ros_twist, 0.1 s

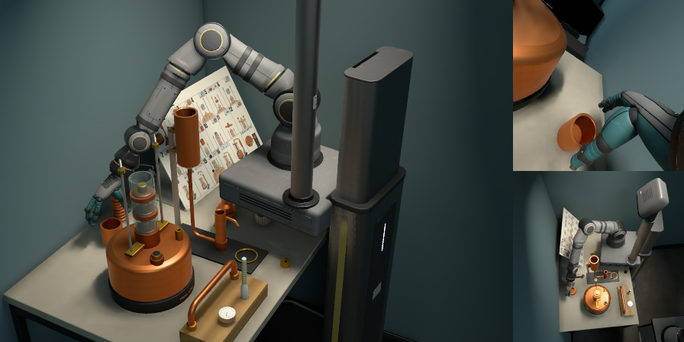R 387 377 826, 0 0 -100, 34 94 -1, 81, tips 13 -10 103, 18 89 104, 3 89 105. Base. Camera -757 1298 1841, 50 -69 -53, -81 -59 0

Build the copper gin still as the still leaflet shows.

twist: {linear: {x: -0.001, y: -0.001, z: -0.013}, angular: {x: 0.00, y: 0.00, z: 0.00}}
gripper: {position: 0.081}
thumb: {thumb_x: 0.000, thumb_y: 0.000, thumb_z: 0.000}
index: {index_x: 0.000, index_y: 0.000, index_z: 0.000}
middle: {middle_x: 0.000, middle_y: 0.000, middle_z: 0.000}
cmd_vel: {linear: {x: 0.000, y: 0.000}, angular: {z: 0.00}}
